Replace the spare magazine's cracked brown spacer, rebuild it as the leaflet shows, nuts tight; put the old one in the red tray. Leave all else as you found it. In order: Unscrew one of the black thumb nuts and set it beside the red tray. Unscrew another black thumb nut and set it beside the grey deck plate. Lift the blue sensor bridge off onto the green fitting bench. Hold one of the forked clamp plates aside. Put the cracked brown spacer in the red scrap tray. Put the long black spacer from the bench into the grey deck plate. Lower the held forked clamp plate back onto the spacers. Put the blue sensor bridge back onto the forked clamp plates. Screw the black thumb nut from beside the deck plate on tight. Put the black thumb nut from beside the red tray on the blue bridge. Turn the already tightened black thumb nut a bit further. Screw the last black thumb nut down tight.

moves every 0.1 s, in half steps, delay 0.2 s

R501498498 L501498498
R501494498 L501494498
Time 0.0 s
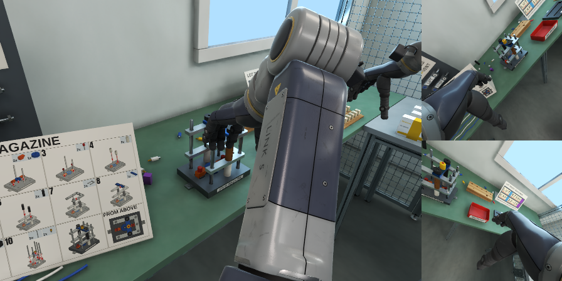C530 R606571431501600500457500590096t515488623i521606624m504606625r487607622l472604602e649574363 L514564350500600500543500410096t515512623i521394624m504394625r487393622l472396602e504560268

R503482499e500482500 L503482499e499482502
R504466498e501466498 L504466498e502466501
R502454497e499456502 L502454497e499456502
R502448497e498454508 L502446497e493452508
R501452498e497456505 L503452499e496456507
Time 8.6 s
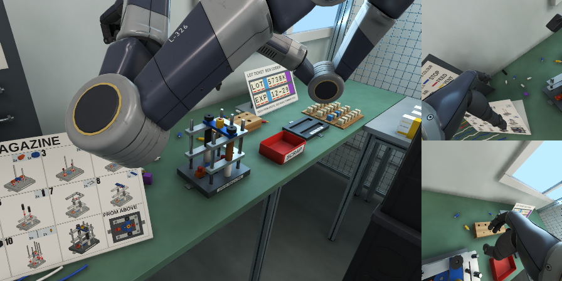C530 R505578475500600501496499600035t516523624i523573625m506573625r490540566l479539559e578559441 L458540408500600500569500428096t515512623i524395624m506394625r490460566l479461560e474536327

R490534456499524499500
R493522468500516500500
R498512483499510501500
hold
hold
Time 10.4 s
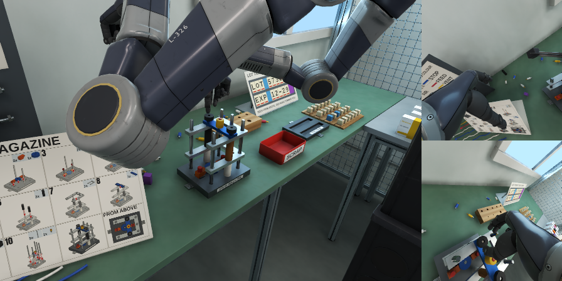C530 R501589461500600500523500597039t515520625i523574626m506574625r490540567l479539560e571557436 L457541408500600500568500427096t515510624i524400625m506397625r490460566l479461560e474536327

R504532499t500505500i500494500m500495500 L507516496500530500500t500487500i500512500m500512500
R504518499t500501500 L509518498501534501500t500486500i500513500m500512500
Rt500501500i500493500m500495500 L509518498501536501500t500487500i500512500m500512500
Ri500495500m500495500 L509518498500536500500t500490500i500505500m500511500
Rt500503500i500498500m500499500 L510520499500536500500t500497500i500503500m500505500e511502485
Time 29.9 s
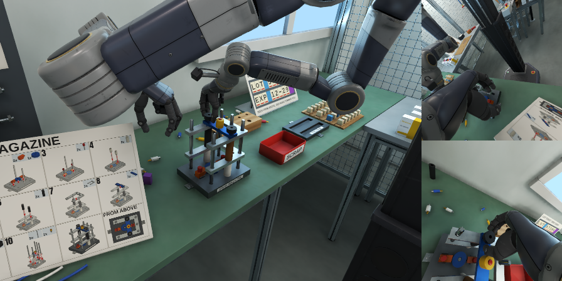C530 R501597460499600499467501594036t515522624i524573626m506573625r490540565l479539560e590564435 L469580403500600500400500508040t515480624i524426625m506426625r490460566l478461560e464526337

R502496496500558497500t501504499i500499500m500499499
R502496496500518497500t503517495i499494498m500494497r500501498l500501498
Rt505531490i498487496m500488495r500500497l501500497
R503498500t506536486i498484495m499485494r500500497l501500497
R501498501500490500500t506536484i498483494r500500497l501500497
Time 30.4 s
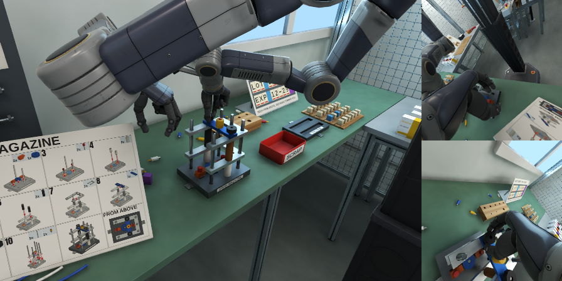C530 R501597459499600500523501597024t513526623i524566625m506565624r490540565l479539559e573558436 L469580403500600500400500508040t515480624i524426625m506426625r490460566l478461560e464526337

R501498504500448500500t506536485i498482494m499486495r500500497
R501498504500408500500t505531488i498484495m500489496r500500497l500500498
R501498501500392500500t504526491i498488496m500492497r500500497l500500498
R501498501500390500500t503519495i498492498m501495499l500500498
R500498500501394501500t502514497i499494499m500498500r500501497l500501498
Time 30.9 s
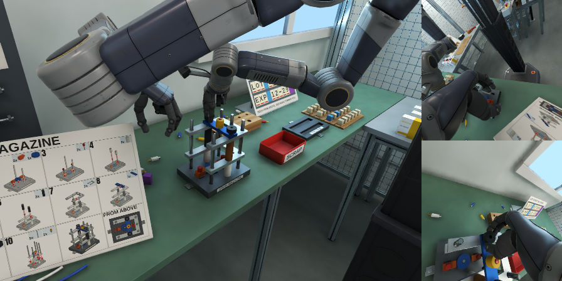C530 R501597459499600499487501599021t513527624i524565625m505563623r490540561l479539555e583562436 L469580403500600500400500508040t515480624i524426625m506426625r490460566l478461560e464526337

R501496499503398503500t500508498i500496499m501500500l500501498e548508494
R500496497501398501500t499506498i500497499m500501500e532500517
R499498499500398503500t498502499i500498499m500501500r499502500l500501499e516494545
R500498497500396503500i499496499r499501501l500501501
R504496499500396503500t500507499i499496499m500498500e486480574
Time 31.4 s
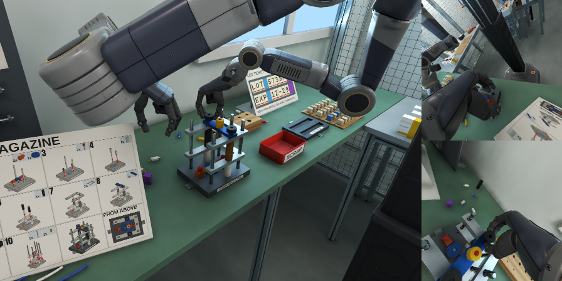C530 R501597460501600499406501535024t514527624i524567625m506565625r490541557l479540552e599565434 L469580403500600500400500508040t515480624i524426625m506426625r490460566l478461560e464526337

R503498497499394501500t501513497i499492498m500495498
R504498499500392500500t502520495i499489497m500491497
R503498497499390501500t501517495m500492497r500501499l500500499
R503498497499390501500t501515496r500501498l500500498
R504498496500390500500t501512497i499492498m500494498
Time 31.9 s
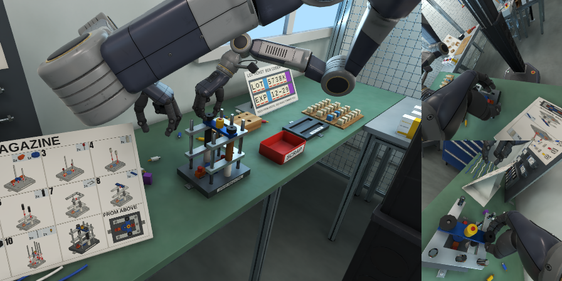C530 R500597460500600500420500440022t514529624i524567625m506565625r490542558l478541553e594558455 L469580403500600500400500508040t515480624i524426625m506426625r490460566l478461560e464526337

R504498496500390500500t501509498i499493499m500495499
R506496497499420499500t501504499i499497499m500498499e421438525
R504496499499470499500t501500500i500501500m500500499r500500501l500500501
R506498500500524500500t500499500i500502500m500502500
R507498499500574500500t500498500i500503500m500503500
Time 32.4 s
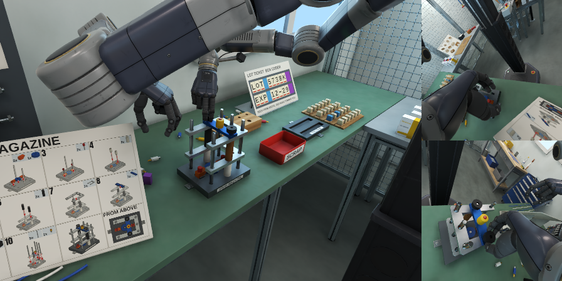C530 R500597460500600500494500400024t513528624i524567625m506565625r490543556l478541551e573541469 L469580403500600500400500508040t515480624i524426625m506426625r490460566l478461560e464526337

R507498499499602499500t501497500i500504500m500504500
R504498499499608499500t502496500i500504500m500504500r500500502l501499502
R500498500500608500500m500504500l501498503e574554436
R500498500501608499500t501497500r500497504l500499502
R501500499501606499500m500501500r500499503l501498503
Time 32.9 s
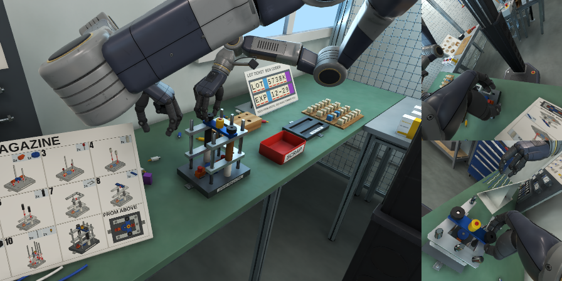C530 R501597460500600499425500433033t514523624i524572625m506571625r490542558l478541553e589554462 L469580403500600500400500508040t515480624i524426625m506426625r490460566l478461560e464527337

R501500499500604500500t501499500l501498503
R501498499500602500500r500500502l501499503e511522426
R501500499501602499500r500500502e494514436
R503502497500602497500r500500502e478508455
R503504497500602497500r500500502l500500501e463500477
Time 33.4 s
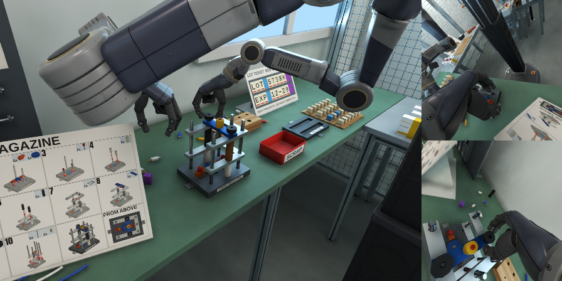C530 R501597460500600499404500527036t515521624i524572625m506573625r490541563l479538557e600564440 L469580403500600500400500508040t515480624i524426625m506426625r490460566l478461560e464526337

R501502499502604496500r500500502l500500501
R501500499502606496500
R503500500502608496500t500504500i500495500m500496500r500499501l500501501
R501500499502608496500
R500498497500592497500t500504500i500495500m500496500
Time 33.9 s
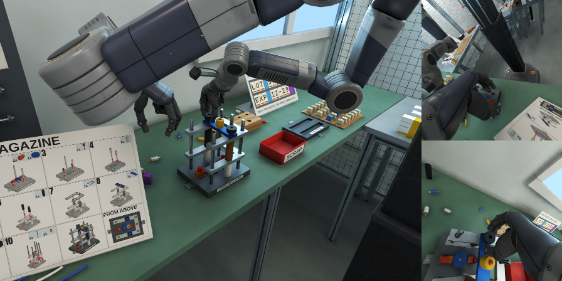C530 R501597460499600498471501596036t515521624i524572625m506573625r490541565l478538559e589563435 L469580403500600500400500508040t515480624i524426625m506426625r490460566l478461560e464526337

R502496496501548499500t501501500i499499500m500499500
R503496497501514499500t503513497i499494498m500495498r500500499l501500499
Rt504527492i498488496m500489496r500500497l501500497
Rt506539483i498481493m499483492
R501498501499482499500t506537484m499487494r500500497
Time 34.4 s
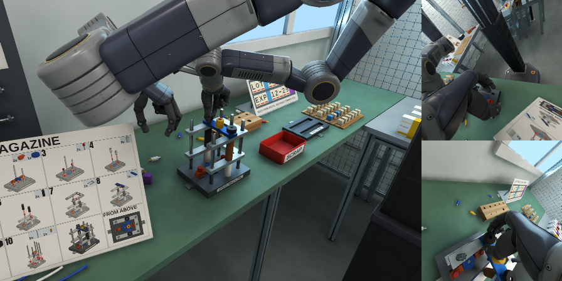C530 R501597459499600500523500597026t514525624i523566625m506567624r490540565l479539559e573558436 L469580403500600500400500508040t515480624i524426625m506426625r490460566l478461560e464526337

R500498503500440500500t506535485i498482494m499487495r500500497l501501498
R501498504500404500500t505532488i497483495m500489497l501501498
R503498503500390500500t505528490i498486496m500491497r500500497l501501498
R501498501500390503500t504522493i498490497m500494498r500500497l500500498
R500498500500394503500t501515496i499493498m500498499l500500498
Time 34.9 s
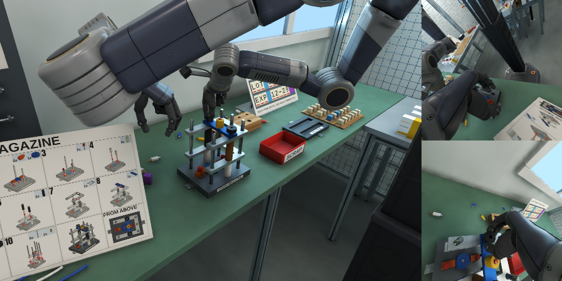C530 R501597459501600499473501596022t514527624i524565625m506563624r490540561l479540555e583562436 L469580403500600500400500508040t515480624i524426625m506426625r490460566l478461560e464526337

R501496499503398503500t500510498i499495499m501500500r500501497l500500498e547506498
R500496497503402503500t499507498i499496499m501501500l500501498e530500524
R501496499500404503500t499503499i500497499m501502500
R501498499499402501500t499502499m500501500r499502500l500501500e497490551
R501498499500398503500t500505499i499494499m500499500r499501501l500500501
